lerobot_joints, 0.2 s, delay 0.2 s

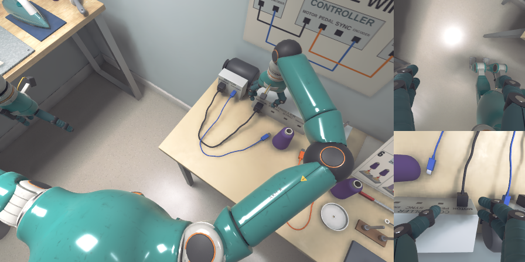R joints 128 77 -90 76 107 -89 -46, 606 -333 130, 3 4 -100, 29 96 4, 61, tips 0 -40 146, 12 39 147, -12 38 147. L joints 38 109 37 125 -48 112 -31, 304 318 247, 0 0 -100, 0 -100 0, 126, tips 0 75 145, 12 -74 147, -12 -74 147. Torso joints 338. Base. Camera 127 -234 807, 40 15 -90, 24 -97 -6
{"right_j1.pos": 127.9, "right_j2.pos": 76.7, "right_j3.pos": -90.3, "right_j4.pos": 76.2, "right_j5.pos": 107.2, "right_j6.pos": -89.0, "right_j7.pos": -46.5, "right_grip.pos": 48, "right_thumb_x.pos": 0.0, "right_thumb_y.pos": -39.5, "right_thumb_z.pos": 145.8, "right_index_x.pos": 11.5, "right_index_y.pos": 38.5, "right_index_z.pos": 147.1, "right_middle_x.pos": -11.5, "right_middle_y.pos": 38.0, "right_middle_z.pos": 147.0, "left_j1.pos": 38.2, "left_j2.pos": 109.3, "left_j3.pos": 36.8, "left_j4.pos": 125.4, "left_j5.pos": -48.3, "left_j6.pos": 111.7, "left_j7.pos": -30.8, "left_grip.pos": 100, "left_thumb_x.pos": 0.0, "left_thumb_y.pos": 75.1, "left_thumb_z.pos": 145.4, "left_index_x.pos": 11.5, "left_index_y.pos": -74.1, "left_index_z.pos": 146.5, "left_middle_x.pos": -11.5, "left_middle_y.pos": -74.1, "left_middle_z.pos": 146.5, "t1.pos": 338.1, "forward.pos": 0.0, "left.pos": 0.0, "turn_left.pos": 0.0}

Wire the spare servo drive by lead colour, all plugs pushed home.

{"right_j1.pos": 128.5, "right_j2.pos": 86.2, "right_j3.pos": -89.0, "right_j4.pos": 78.9, "right_j5.pos": 110.2, "right_j6.pos": -99.4, "right_j7.pos": -48.6, "right_grip.pos": 49, "right_thumb_x.pos": 0.0, "right_thumb_y.pos": -39.9, "right_thumb_z.pos": 145.8, "right_index_x.pos": 11.5, "right_index_y.pos": 39.0, "right_index_z.pos": 147.1, "right_middle_x.pos": -11.5, "right_middle_y.pos": 38.5, "right_middle_z.pos": 147.0, "left_j1.pos": 38.3, "left_j2.pos": 109.3, "left_j3.pos": 36.8, "left_j4.pos": 125.4, "left_j5.pos": -48.3, "left_j6.pos": 111.7, "left_j7.pos": -30.8, "left_grip.pos": 100, "left_thumb_x.pos": 0.0, "left_thumb_y.pos": 75.1, "left_thumb_z.pos": 145.4, "left_index_x.pos": 11.5, "left_index_y.pos": -74.1, "left_index_z.pos": 146.5, "left_middle_x.pos": -11.5, "left_middle_y.pos": -74.1, "left_middle_z.pos": 146.5, "t1.pos": 338.0, "forward.pos": 0.1, "left.pos": 0.0, "turn_left.pos": 0.0}
